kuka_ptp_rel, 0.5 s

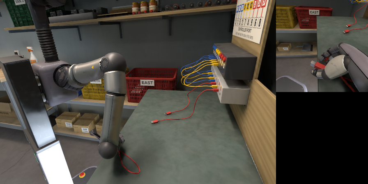R joints 148 64 -80 111 55 -77 -134, 111 -331 18, -1 72 -69, 100 4 2, 15, tips 13 20 104, 13 58 105, 5 36 63, -9 32 53. Torso joints 744. Base. Camera -194 -878 521, 62 68 -39, 71 -70 -7

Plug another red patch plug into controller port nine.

PTP_REL {A1 0.00, A2 -0.03, A3 -0.19, A4 -0.40, A5 -0.04, A6 -0.37, A7 0.14}
GRIP(15.9)
SET_index({index_x -1.4, index_y 1.2, index_z 0.2})
SET_ring({ring_x 0.7, ring_y 1.4, ring_z 2.1})
